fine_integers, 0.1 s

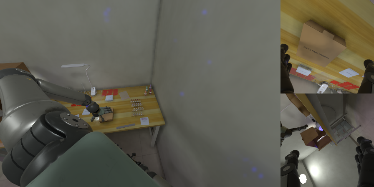R 164 319 772, -16 97 -16, -50 -22 -84, 126, tips 0 -75 145, 23 74 147, 0 74 147, -23 74 147. L 300 622 838, 22 26 -94, -93 34 -13, 126, tips 0 91 135, 23 -88 138, 0 -88 138, -23 -88 138. Camera 119 53 1573, 58 43 -69, 60 -80 0
16371,31895,77222,-17240,3530,5278,12610,0,-7534,14507,2303,7369,14671,0,7368,14672,-2303,7368,14672,30036,62203,83828,-16293,22771,1137,12610,0,9071,13522,2303,-8826,13815,0,-8820,13779,-2303,-8807,13785

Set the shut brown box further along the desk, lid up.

16376,31905,77219,-17239,3526,5278,12610,0,-7528,14510,2303,7360,14675,0,7360,14675,-2303,7360,14675,32307,63011,83986,-13563,24930,1293,12610,0,8571,13922,2303,-8357,14054,0,-8420,14079,-2303,-8407,14086
